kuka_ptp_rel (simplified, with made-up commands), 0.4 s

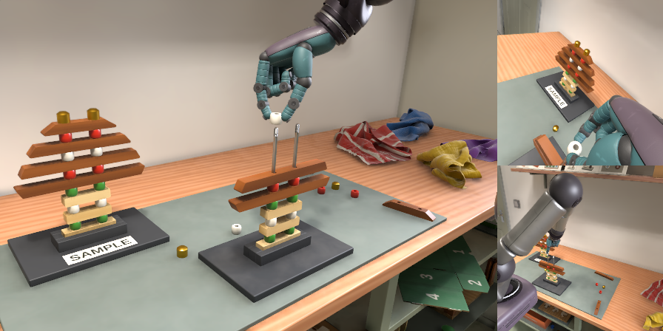R joints 55 43 65 120 -22 14 -10, 469 104 263, -14 26 -96, 87 50 0, 5, tips 15 34 124, 15 62 125, 6 45 63, -10 42 56, -22 42 51. Torso joints 853. Base. Camera 29 537 394, 71 -62 -33, -64 -77 4

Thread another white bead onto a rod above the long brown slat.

PTP_REL {A1 -0.66, A2 0.41, A3 -1.04, A4 0.34, A5 -0.35, A6 -1.01, A7 -0.09}
GRIP(0.0)
